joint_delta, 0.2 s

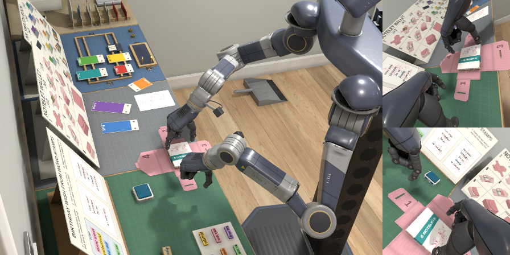R joints 35 53 -80 101 31 -76 40, 505 -58 863, 0 0 -100, 95 32 0, 53, tips 15 0 124, 15 93 126, 6 43 74, -10 40 66, -21 39 60. L joints 51 46 -73 104 51 -73 -5, 487 121 868, 2 -1 -100, -74 67 -2, 45, tips 15 -6 122, 15 -88 123, 6 -44 75, -10 -40 66, -21 -39 60. Torso joints 546. Base. Camera 744 1200 2055, -16 -73 -66, -98 17 5

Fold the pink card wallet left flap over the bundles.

R537518495483581554382493t500507500i500493500m500500500r500500500l500500499 L497505504472549518429485t501490485i501511484m500500500r500500500l500500500 B500500500
